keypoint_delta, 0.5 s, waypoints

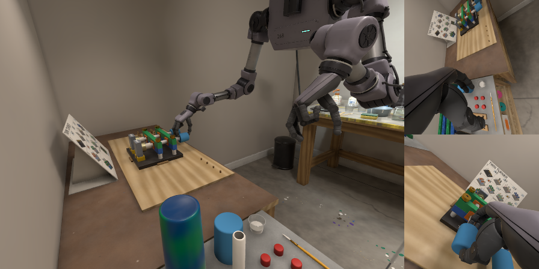R -129 352 1063, -7 100 -4, -85 -8 -53, 54, tips 16 12 124, 24 81 125, 5 81 126, -12 43 56, -28 40 50. L 279 168 459, 17 93 -34, 87 -30 -40, 65, tips 15 -7 125, 24 -86 125, 5 -87 125, -11 -40 66, -27 -37 60. Base. Camera 466, -2 32 95, 100 5 0

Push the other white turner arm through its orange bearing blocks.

R501482501504500503494499496t500497500i500503500m500504500r500498508l500498507 L500500500504499498496502501t500500500i500500500m500499500r500500499l500500500 B500500500
